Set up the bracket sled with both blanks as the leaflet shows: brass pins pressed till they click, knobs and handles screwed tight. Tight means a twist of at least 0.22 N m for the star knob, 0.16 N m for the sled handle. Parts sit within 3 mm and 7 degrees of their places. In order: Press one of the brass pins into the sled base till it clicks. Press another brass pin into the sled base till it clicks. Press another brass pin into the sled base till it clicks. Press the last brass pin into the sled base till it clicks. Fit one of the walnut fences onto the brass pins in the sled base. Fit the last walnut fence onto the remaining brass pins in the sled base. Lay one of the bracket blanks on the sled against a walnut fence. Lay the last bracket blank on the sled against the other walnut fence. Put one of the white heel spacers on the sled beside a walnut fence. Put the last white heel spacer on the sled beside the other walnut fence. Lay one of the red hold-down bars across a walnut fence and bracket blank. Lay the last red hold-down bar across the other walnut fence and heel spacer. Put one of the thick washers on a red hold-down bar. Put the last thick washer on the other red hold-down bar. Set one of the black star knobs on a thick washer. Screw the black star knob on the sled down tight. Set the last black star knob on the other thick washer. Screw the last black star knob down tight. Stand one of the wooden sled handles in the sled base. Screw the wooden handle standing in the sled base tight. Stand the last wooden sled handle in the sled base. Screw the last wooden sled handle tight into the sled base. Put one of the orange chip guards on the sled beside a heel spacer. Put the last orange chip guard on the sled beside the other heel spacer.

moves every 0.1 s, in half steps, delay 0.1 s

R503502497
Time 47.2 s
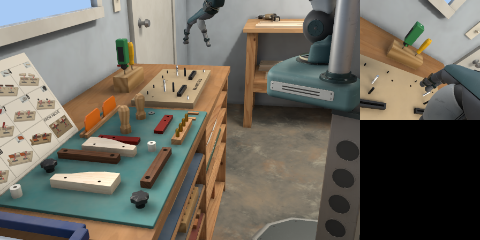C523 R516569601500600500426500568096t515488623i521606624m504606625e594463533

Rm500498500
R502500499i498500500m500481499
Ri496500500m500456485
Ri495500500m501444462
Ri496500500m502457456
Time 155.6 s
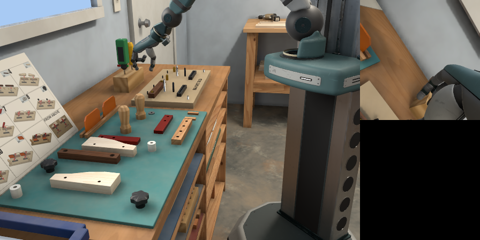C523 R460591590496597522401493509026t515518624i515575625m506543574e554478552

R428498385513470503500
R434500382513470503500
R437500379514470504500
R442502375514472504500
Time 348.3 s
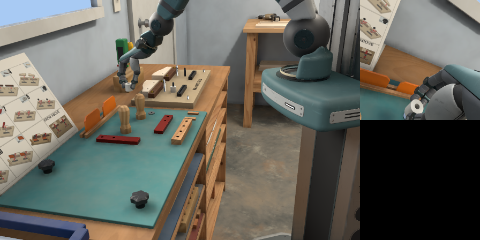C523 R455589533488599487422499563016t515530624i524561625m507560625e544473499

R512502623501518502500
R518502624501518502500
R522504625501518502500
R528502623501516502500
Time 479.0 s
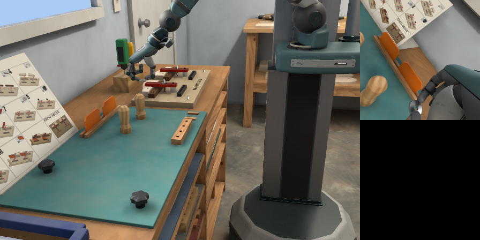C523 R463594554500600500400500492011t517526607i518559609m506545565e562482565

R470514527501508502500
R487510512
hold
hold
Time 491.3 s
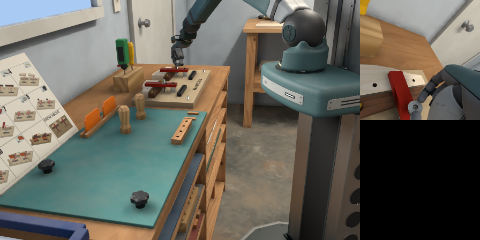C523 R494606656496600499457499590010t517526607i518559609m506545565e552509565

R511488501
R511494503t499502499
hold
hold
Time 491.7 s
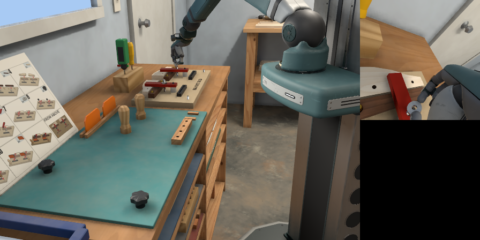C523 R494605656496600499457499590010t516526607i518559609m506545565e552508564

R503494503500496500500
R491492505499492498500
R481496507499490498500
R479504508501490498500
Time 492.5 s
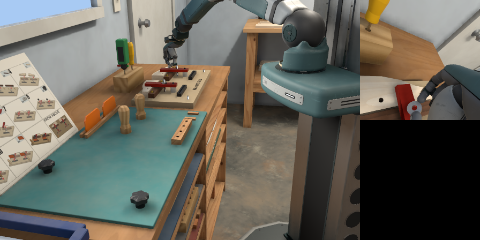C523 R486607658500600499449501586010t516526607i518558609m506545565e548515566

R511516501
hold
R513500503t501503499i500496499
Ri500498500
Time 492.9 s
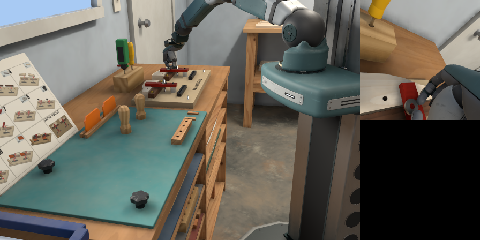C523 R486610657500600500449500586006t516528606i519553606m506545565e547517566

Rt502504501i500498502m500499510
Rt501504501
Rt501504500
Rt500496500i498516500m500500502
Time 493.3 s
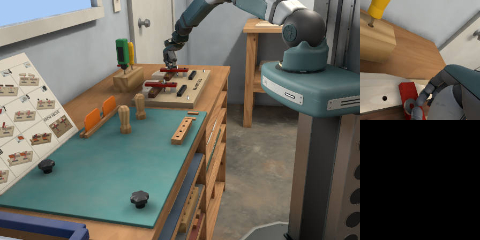C523 R486610657500600500449500586000t518533607i519552608m507543573e548517566

Rt499491499i497524499
Rt499490500i497525498
Rt499493500i498511499
Ri500500501
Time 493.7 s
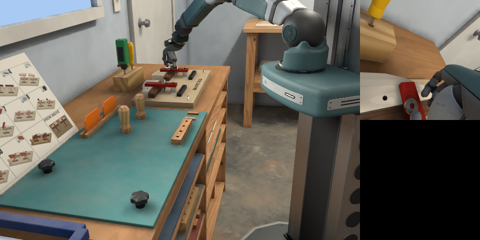C523 R486610657500600500449500586020t517524606i516575606m507543574e548517566

Ri500496501
hold
Ri500498500
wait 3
R505500495
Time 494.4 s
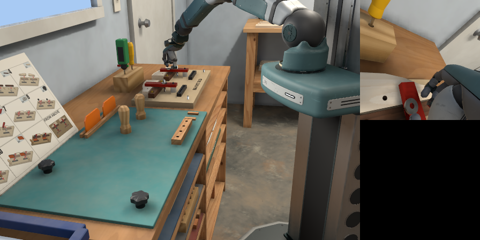C523 R486610657500600500449500586020t516522606i517572607m507543574e548517566

R501500489500496500500
R504500493
hold
hold
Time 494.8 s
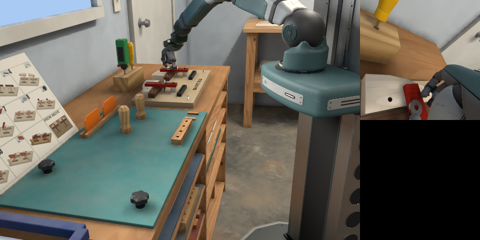C523 R484610656500600500448500585020t516522606i517571607m507543574e547516565

hold
hold
R509500502
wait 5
R513500503
hold
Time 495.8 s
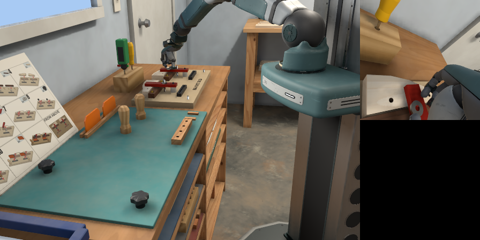C523 R484610656500600500448500585020t516522606i517571607m507543574e547516565

R511500503
hold
Rt501504500i501495500
hold
hold
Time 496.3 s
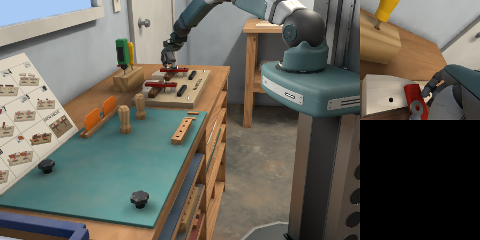C523 R484610656500600500448500585020t516522606i517571607m507543574e547517565

Rt500503500i500495500
Ri500495500
Rt500502500
Rt500503500i500495500
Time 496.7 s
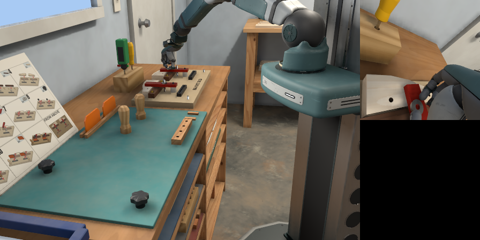C523 R484610656500600500448500585011t517527606i518564608m507543574e547517565

Rt501503500i501495500
Rt500500499i500499500
Rt500502498i500498498m500501498
Rt500503498i500497497m500500497
Rt501504499i501496498m500500497
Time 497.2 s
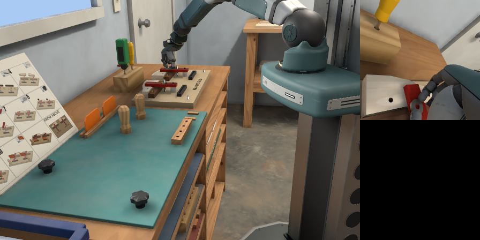C523 R484610656500600500448500585010t517528606i518562608m507543574e547516565

Rt500503499i501495498m500500497
Rm500500497
Rm500500497
R511498503
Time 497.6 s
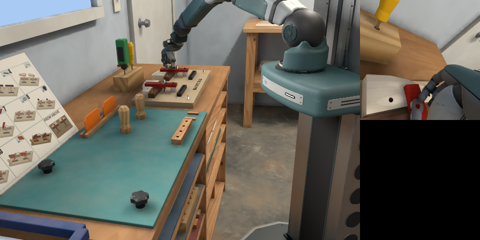C523 R484610656500600500448500585009t517529607i518563608m507544570e547516565

R511486503m500500497
R513472503
R525474501499502502500
R536482502499506504500m500501498
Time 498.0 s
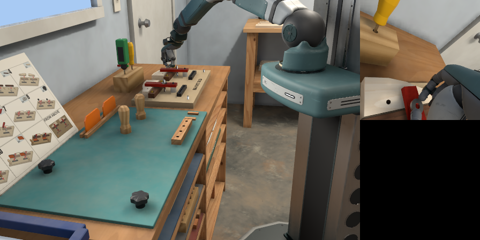C523 R484608656500600500448500585009t517529607i518563608m507543567e547515565

R545490504499506504500
R549496503499508502500
R546502502499508502500
R540502503499506502500
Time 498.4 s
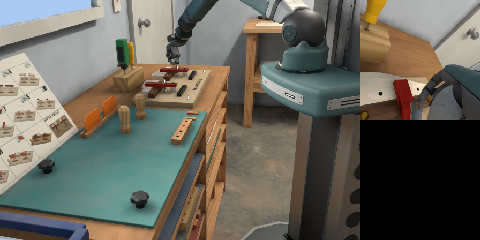C523 R490605655499600500452499588009t517529607i518563608m507544565e550509564

R530502502
R519500503
hold
hold
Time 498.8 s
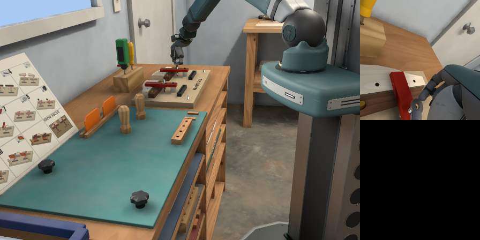C523 R494605655498600499455500589009t517529607i518563608m507544564e552507564

R514502504
R512506507500498500500
hold
hold
hold
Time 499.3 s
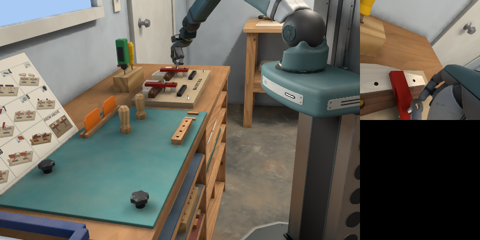C523 R495606656498600499455500589009t517529607i518563608m507544564e552508564

R513500501
hold
R513500501
hold
hold
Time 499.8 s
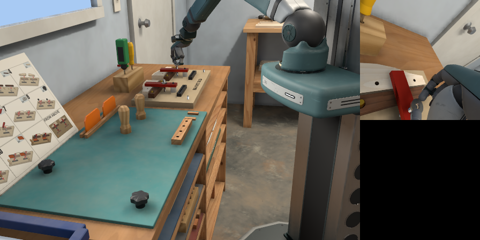C523 R495606655498600499455500589009t517529607i518563608m507544564e552508564

hold
R512500505
hold
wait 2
R511504503
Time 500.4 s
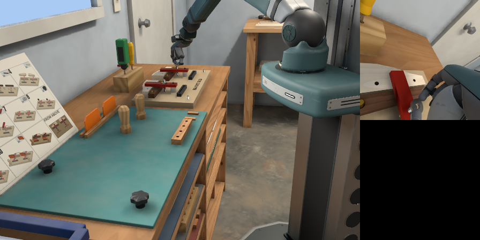C523 R495606656498600499455500589009t517529607i518563608m507544564e552508564

R511506503
hold
R512500505
R511500503
hold
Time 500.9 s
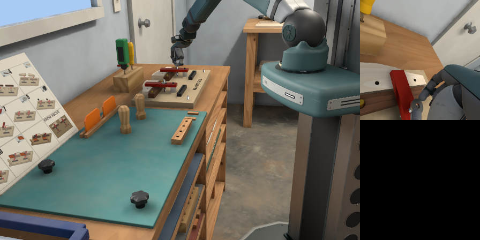C523 R495606656498600499455500589009t517529607i518563608m507544564e552509565

R511500501
R513500501
hold
R515500502498500501500
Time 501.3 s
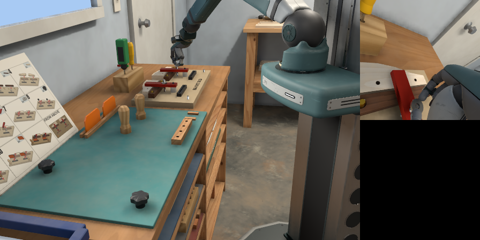C523 R494607655498600499455500589009t517529607i518563608m507544564e552508565

hold
hold
R514500504
hold
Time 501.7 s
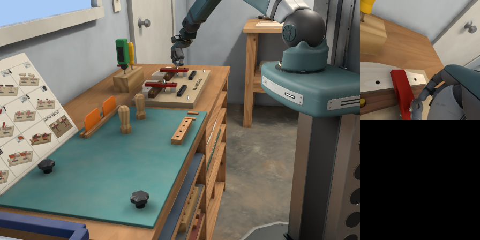C523 R495607655498600499455500589009t517529607i518563608m507544564e552508565

R512500505
hold
R511502503t500502499i500496499
R511502501
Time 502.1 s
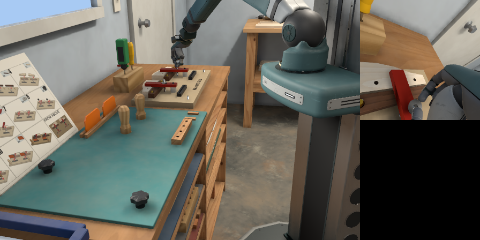C523 R495607656498600499455500589006t517531605i518560607m507544564e552509565

hold
Rt500501500
R513500503
hold
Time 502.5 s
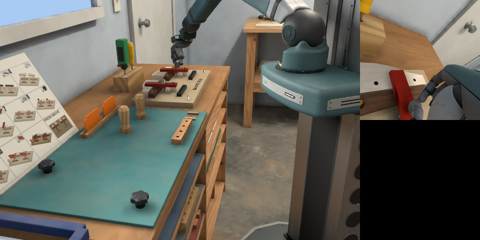C523 R495606656498600499455500589004t517533605i518559607m507544564e552509565

Rt501501500i501496499
hold
hold
Rt500501500i500497499
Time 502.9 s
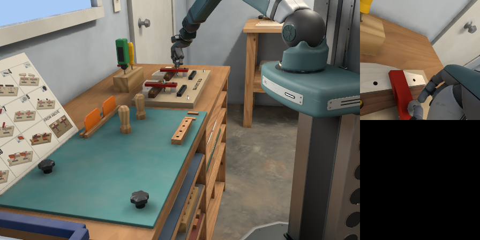C523 R495606656498600499455500589002t518534605i519558607m507544564e552509565

hold
hold
hold
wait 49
R513500503
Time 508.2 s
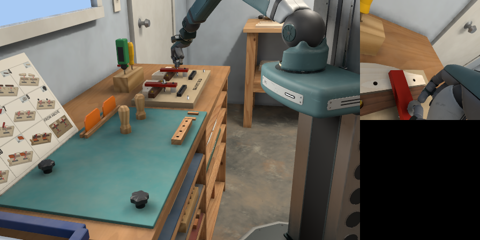C523 R495606656498600499455500589001t518535605i518558607m507544564e552509565

hold
Rt500501500i501496499
hold
hold
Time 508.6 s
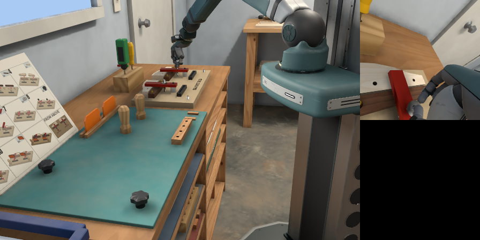C523 R495606656498600499455500589001t518535605i519557607m507544564e552509565

Rt499496501i499504500m500499503
Rt499492502i498512501m500500506
Rt499491501i498515501
Rt499492501m500500506
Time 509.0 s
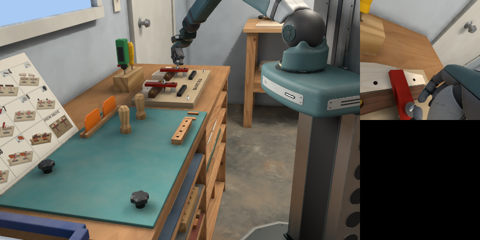C523 R495606656498600499455500589007t517531606i518562607m507544568e552509565

Rm500500505
hold
Rt500499500
hold
hold
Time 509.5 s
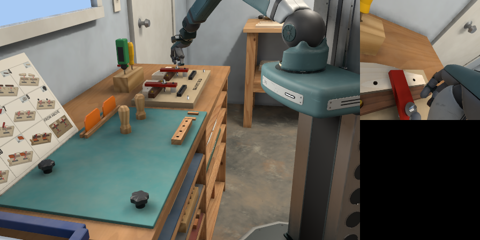C523 R495606656498600499455500589017t517525607i517570607m507544574e552509565

Rt500499500i500501500
R511500501
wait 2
R513496503
R513484503
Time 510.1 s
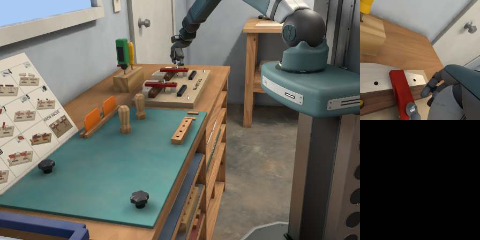C523 R495606656498600499455500589019t517524607i517571607m507544574e552509565

R513472503
R511464503
R511468503
R511484503
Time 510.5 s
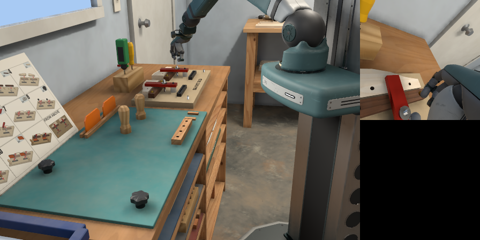C523 R495600656498600499455500589019t517524607i517571607m507544574e553506564

hold
R513500503
R513500503
Rt500499500i499500501
Rt500496507i498506509
Rt501485515i497518516
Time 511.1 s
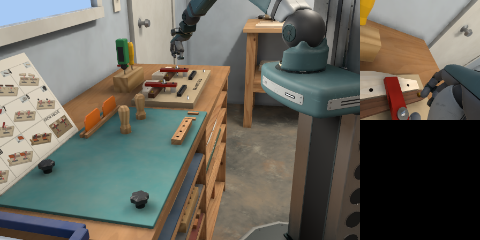C523 R495599656498600499455500589019t517524607i517571608m507544574e553505563

Rt501473517i499529515
Rt500470510i500525508
Rt498478502
Ri501506499
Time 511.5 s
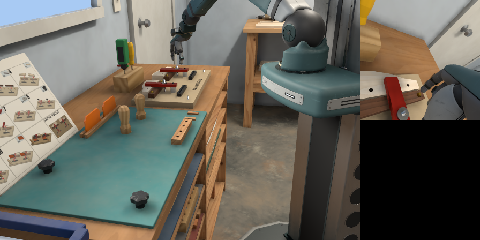C523 R495599656498600499455500589058t518499625i514599625m507544574e553505563

Rt498496499
hold
hold
R513464503t500514501i500491501
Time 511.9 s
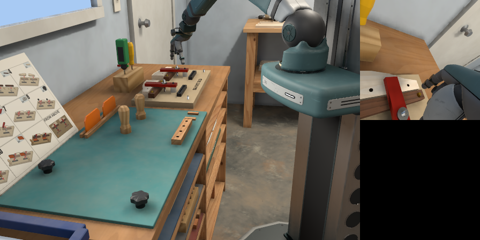C523 R495599656498600499455500589071t515488623i515605624m507544574e553505563

R513428503t500511501i500489501
R513406503t500514501i500485501
R511400503t500511500i500487500
R509396502t500512500i500488500
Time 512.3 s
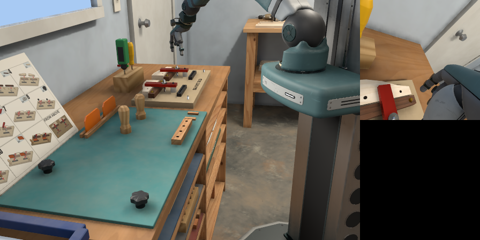C523 R495586656498600499455500589054t515500624i515594625m507544574e555499560

R503398497t500504500i500496500
R488402487498494501500t500503500i500496500
R471414477500490500500
R452432463500488500500t500506500i500493500m500499498
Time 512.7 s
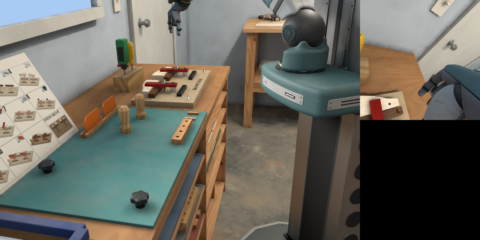C523 R492563654498600499453500589040t515509625i515584625m507544574e556492555

R441452452499486502500t500499500i500499500m499500500
R433472446501484502500t500504500i500495500m500500499
R429488441500482500500t500501500i500502500m500500501
R430494436498482501500t500501500
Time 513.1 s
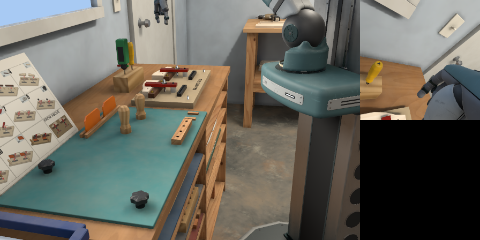C523 R477552644498600499445500583036t515511625i515579625m506544573e552490550

R431498432498482501500
R432500430501482502500
R434502427501482502500
R435502425498482501500
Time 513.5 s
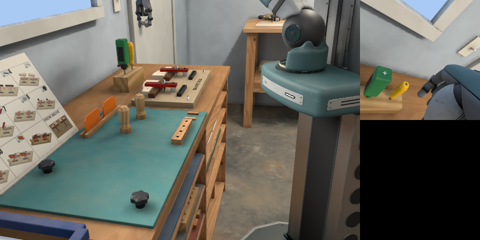C523 R460551630499600499434500575035t515512625i515581625m506543574e545490545

R439500424498482501500
R441500421501482502500
R444500418501484502500
R445502414498484501500
